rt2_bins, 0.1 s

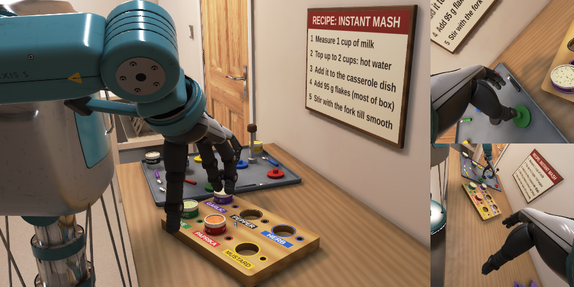R 375 -451 303, 0 0 -100, 50 87 0, 96, tips 15 -12 123, 21 106 124, 4 106 125. L 422 239 97, 0 0 -100, -98 -21 0, 61, tips 15 -9 124, 24 -85 125, 7 -85 125. Base. Camera 394 -923 530, 1 95 -31, 100 -2 -5

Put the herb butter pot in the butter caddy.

0 128 128 128 128 128 128 0 128 128 128 128 128 128 128 128 128 120 148 129 128 128 126 88 128 129 128 128 127 128 128 127 128 128 128 128
